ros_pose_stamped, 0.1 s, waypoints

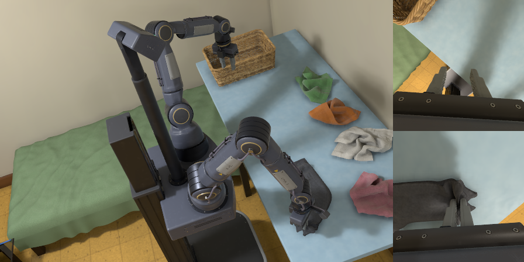R 357 -353 816, 3 3 -100, -75 -66 -4, 6. L 355 429 1039, 0 -1 -100, 65 -76 0, 44. Base. Camera 40 -1160 2201, 4 73 -68, 94 -25 -22
right_pose: {position: {x: 0.3574, y: -0.3532, z: 0.8158}, orientation: {x: -0.910, y: 0.414, z: -0.007, w: 0.017}}
right_gripper: {position: 0.0058}
left_pose: {position: {x: 0.3555, y: 0.4291, z: 1.0392}, orientation: {x: 0.939, y: 0.344, z: -0.002, w: 0.003}}
left_gripper: {position: 0.0438}
base: {forward: 0.0000, left: 0.0000, turn_left: 0.000}

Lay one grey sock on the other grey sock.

right_pose: {position: {x: 0.3601, y: -0.3500, z: 0.8293}, orientation: {x: -0.910, y: 0.412, z: 0.016, w: -0.031}}
right_gripper: {position: 0.0048}
left_pose: {position: {x: 0.3556, y: 0.4288, z: 1.0393}, orientation: {x: 0.941, y: 0.338, z: -0.002, w: -0.001}}
base: {forward: -0.0001, left: 0.0004, turn_left: 0.000}
